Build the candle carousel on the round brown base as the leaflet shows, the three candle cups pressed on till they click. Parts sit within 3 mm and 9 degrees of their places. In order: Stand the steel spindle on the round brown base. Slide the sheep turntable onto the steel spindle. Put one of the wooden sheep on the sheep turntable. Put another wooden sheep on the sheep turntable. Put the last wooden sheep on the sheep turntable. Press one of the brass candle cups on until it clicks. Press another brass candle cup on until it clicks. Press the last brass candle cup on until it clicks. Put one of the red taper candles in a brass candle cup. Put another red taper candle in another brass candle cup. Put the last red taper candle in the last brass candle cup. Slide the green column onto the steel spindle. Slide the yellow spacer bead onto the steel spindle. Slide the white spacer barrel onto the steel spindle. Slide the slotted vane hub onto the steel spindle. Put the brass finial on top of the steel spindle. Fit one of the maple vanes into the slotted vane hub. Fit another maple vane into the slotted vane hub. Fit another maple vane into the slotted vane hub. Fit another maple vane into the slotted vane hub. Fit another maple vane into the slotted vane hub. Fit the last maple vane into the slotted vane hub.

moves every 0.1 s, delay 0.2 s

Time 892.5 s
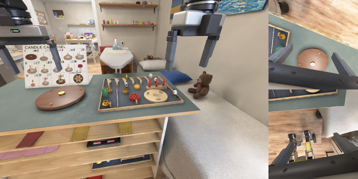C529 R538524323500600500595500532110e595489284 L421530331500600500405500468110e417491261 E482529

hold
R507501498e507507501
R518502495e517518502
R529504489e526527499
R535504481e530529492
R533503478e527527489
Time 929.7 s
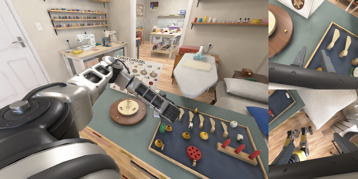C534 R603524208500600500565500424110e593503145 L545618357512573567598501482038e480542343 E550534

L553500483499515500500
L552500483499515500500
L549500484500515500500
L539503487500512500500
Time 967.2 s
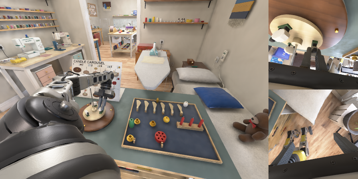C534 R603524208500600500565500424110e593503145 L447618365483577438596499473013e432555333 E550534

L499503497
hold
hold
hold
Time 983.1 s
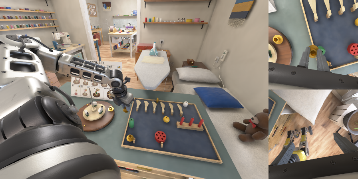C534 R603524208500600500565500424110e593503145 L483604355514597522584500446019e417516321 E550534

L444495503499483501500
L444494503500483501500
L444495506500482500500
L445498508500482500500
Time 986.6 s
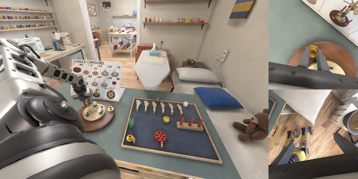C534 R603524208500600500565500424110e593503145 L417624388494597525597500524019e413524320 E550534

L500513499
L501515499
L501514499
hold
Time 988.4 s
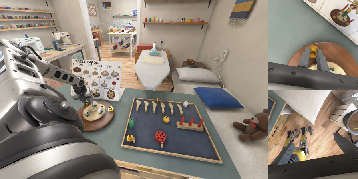C534 R603524208500600500565500424110e593503145 L417625388494597525597500524019e414524321 E550534

hold
hold
hold
hold
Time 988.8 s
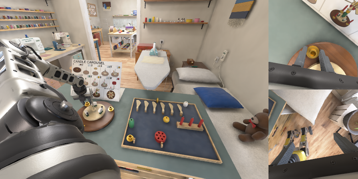C534 R603524208500600500565500424110e593503145 L416625388494597525597500524033e413524321 E550534

hold
hold
L501501499
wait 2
L500500499
hold
L500498500
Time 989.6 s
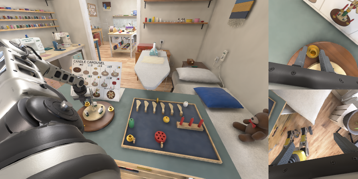C534 R603524208500600500565500424110e593503145 L417625388494597525597500524034e413524321 E550534

L500486500
L502473502500499500509
L512471511
L525478520500499500500
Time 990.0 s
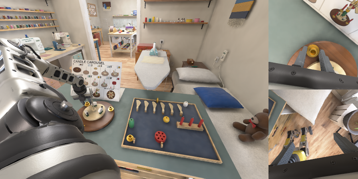C534 R603524208500600500565500424110e593503145 L417621388494597525597500524034e412521319 E550534

L538490519499496500500
L547498511497493499500
L551501502497491499500
L551501495497489499503
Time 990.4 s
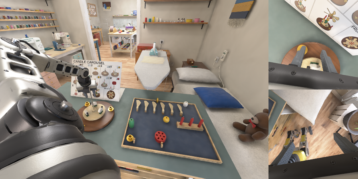C534 R603524208500600500565500424110e593503145 L429614394493597523596500528042e415525323 E550534

L547502483497489499500
L542502471497488498500
L537501462497488498500
L532501457496488498500
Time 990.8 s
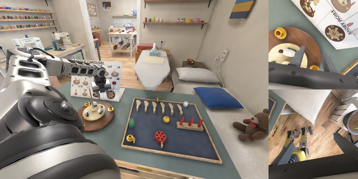C534 R603524208500600500565500424110e593503145 L450614390491598518590500543045e418530326 E550534

L529502455496488498500
L528504454496488497500
L527505453497489497500
L525507453497489497500
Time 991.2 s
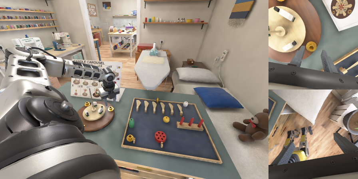C534 R603524208500600500565500424110e593503145 L463615374492599512582500557045e418529326 E550534

L524507452497489497500
L524507452496489497500
L525507452496489497500
L527507454497488497500
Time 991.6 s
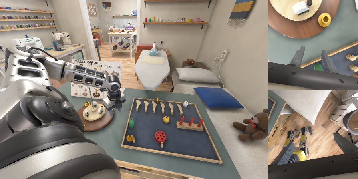C534 R603524208500600500565500424110e593503145 L475618351495600506571499571045e418530326 E550534

L531505458497488497500
L534505464497489497500
L528510475498491498500
L519514485499494499500
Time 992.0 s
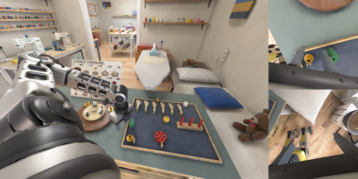C534 R603524208500600500565500424110e593503145 L488620333498600501557500582045e423540330 E550534

L509511493
hold
hold
hold
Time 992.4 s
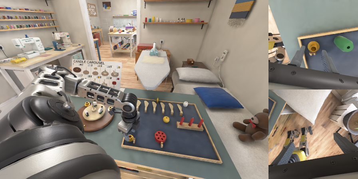C534 R603524208500600500565500424110e593503145 L495625327500600500551500586045e427547332 E550534

hold
hold
L499500501
hold
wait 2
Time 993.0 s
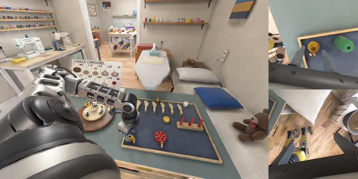C534 R603524208500600500565500424110e593503145 L495625327500600500552500586045e427546332 E550534

L500507500500500500487
L499513501
L499513500
L500510500
hold
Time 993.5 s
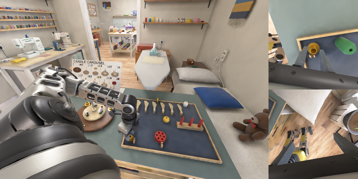C534 R603524208500600500565500424110e593503145 L494628327499600500551500586032e427548332 E550534

L500502500
hold
L500500500500500499467
hold
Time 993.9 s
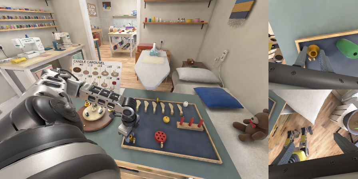C534 R603524208500600500565500424110e593503145 L494630327500600500552500586032e427549332 E550534

L500500500500500500500
hold
hold
hold
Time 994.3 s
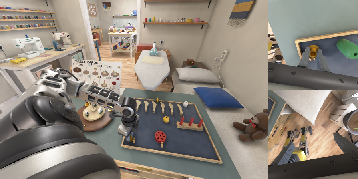C534 R603524208500600500565500424110e593503145 L494630327500600500552500586019e427549332 E550534

L497486501500501500500
L491474502500503500500
L475476506500509500500
L460487511500515500500
L452494513500518500500
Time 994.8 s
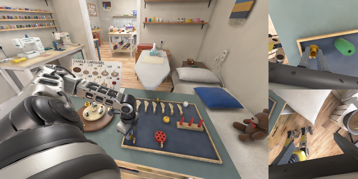C534 R603524208500600500565500424110e593503145 L491623328500600500555500584019e422540330 E550534

L451497513500519500500e482455478
L451499513500519501500
L451499513500518500500
L450499512499518500500
